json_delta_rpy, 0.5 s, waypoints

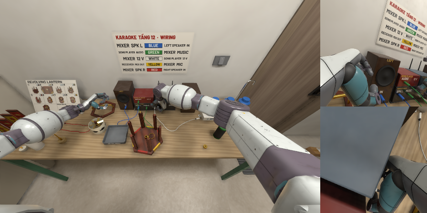R 788 46 49, 15 63 -76, -4 -77 -64, 15, tips 24 33 133, 26 83 135, 9 55 93. L 751 414 159, 24 -82 -52, -91 -1 -41, 15, tips 24 -33 133, 26 -83 135, 9 -55 93. Base. Head 0 45. Camera 121 1 743, 71 0 -71, 0 -100 0

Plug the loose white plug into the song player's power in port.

{"right": {"position": {"x": -71.1, "y": -20.5, "z": 25.1}, "rotation": {"roll": 0.1, "pitch": 0.0, "yaw": 0.1}, "thumb": {"thumb_x": 0.1, "thumb_y": 0.1, "thumb_z": 0.0}, "index": {"index_x": 0.0, "index_y": -0.2, "index_z": -0.1}, "middle": {"middle_x": 0.0, "middle_y": 0.0, "middle_z": 0.2}}, "left": {"position": {"x": -0.2, "y": -0.5, "z": 0.9}, "thumb": {"thumb_x": -0.2, "thumb_y": -0.1, "thumb_z": -0.3}, "index": {"index_x": -0.3, "index_y": -0.6, "index_z": 0.2}, "middle": {"middle_x": 0.0, "middle_y": 0.0, "middle_z": 0.1}}, "base": {"forward": 0.2, "left": 0.0, "turn_left": 0.0}, "head": {"pan": -0.1, "tilt": 0.0}}
